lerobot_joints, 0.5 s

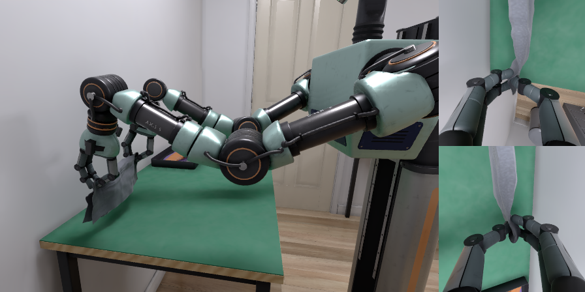R joints 53 -16 66 -6 -101 13, 697 -77 148, 31 13 -94, 95 -9 30, 0, tips 0 -6 142, 12 7 145, -12 8 145. L joints 57 -9 61 4 -100 1, 714 118 147, 28 -19 -94, -95 9 -30, 0, tips 0 6 143, 12 -5 145, -12 -6 145. Torso joints 610. Base. Camera 388 658 386, 4 -97 -24, -100 -5 2
{"right_j1.pos": 53.3, "right_j2.pos": -15.9, "right_j3.pos": 65.9, "right_j4.pos": -5.9, "right_j5.pos": -100.7, "right_j6.pos": 13.1, "right_grip.pos": 0, "right_thumb_x.pos": 0.0, "right_thumb_y.pos": -5.9, "right_thumb_z.pos": 142.1, "right_index_x.pos": 11.5, "right_index_y.pos": 6.5, "right_index_z.pos": 144.5, "right_middle_x.pos": -11.5, "right_middle_y.pos": 8.2, "right_middle_z.pos": 144.6, "left_j1.pos": 56.7, "left_j2.pos": -8.8, "left_j3.pos": 60.8, "left_j4.pos": 3.9, "left_j5.pos": -99.6, "left_j6.pos": 1.1, "left_grip.pos": 0, "left_thumb_x.pos": 0.0, "left_thumb_y.pos": 5.9, "left_thumb_z.pos": 142.7, "left_index_x.pos": 11.5, "left_index_y.pos": -5.3, "left_index_z.pos": 144.8, "left_middle_x.pos": -11.5, "left_middle_y.pos": -6.1, "left_middle_z.pos": 144.8, "t1.pos": 610.3, "forward.pos": 0.0, "left.pos": 0.0, "turn_left.pos": 0.0}

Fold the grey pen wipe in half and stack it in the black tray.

{"right_j1.pos": 52.9, "right_j2.pos": -15.8, "right_j3.pos": 65.6, "right_j4.pos": -5.9, "right_j5.pos": -100.0, "right_j6.pos": 13.0, "right_grip.pos": 0, "right_thumb_x.pos": 0.0, "right_thumb_y.pos": 11.0, "right_thumb_z.pos": 132.2, "right_index_x.pos": 11.5, "right_index_y.pos": -7.4, "right_index_z.pos": 137.9, "right_middle_x.pos": -11.5, "right_middle_y.pos": -5.7, "right_middle_z.pos": 138.4, "left_j1.pos": 56.2, "left_j2.pos": -8.7, "left_j3.pos": 60.7, "left_j4.pos": 3.9, "left_j5.pos": -99.0, "left_j6.pos": 1.0, "left_grip.pos": 0, "left_thumb_x.pos": 0.0, "left_thumb_y.pos": -11.4, "left_thumb_z.pos": 133.2, "left_index_x.pos": 11.5, "left_index_y.pos": 10.6, "left_index_z.pos": 136.8, "left_middle_x.pos": -11.5, "left_middle_y.pos": 8.8, "left_middle_z.pos": 137.6, "t1.pos": 661.7, "forward.pos": 0.0, "left.pos": -0.1, "turn_left.pos": 0.0}
